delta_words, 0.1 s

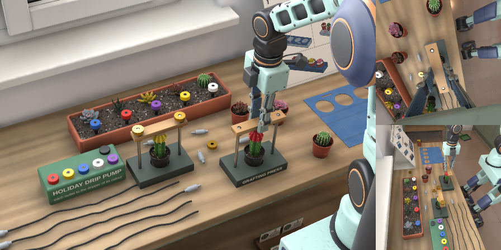R 188 1016 1106, -1 100 0, 45 1 -89, 27. Base. Camera 1183, 1 68 73, 100 -2 0

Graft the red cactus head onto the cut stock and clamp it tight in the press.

R down 10 close 10 B500500500
